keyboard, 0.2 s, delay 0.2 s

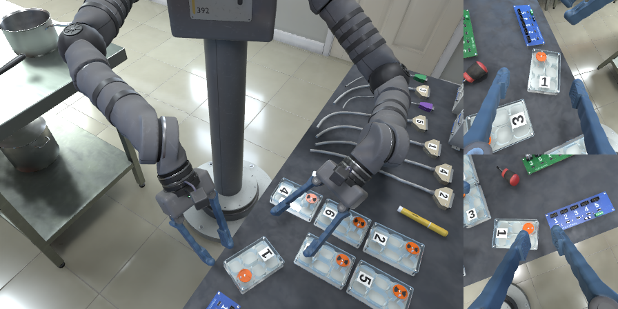R -31 610 286, 39 83 -41, -72 0 -69, 34. L 132 632 339, -65 65 -39, -53 -2 85, 97. Camera 756, 0 75 66, 100 0 0

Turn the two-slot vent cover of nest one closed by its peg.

-
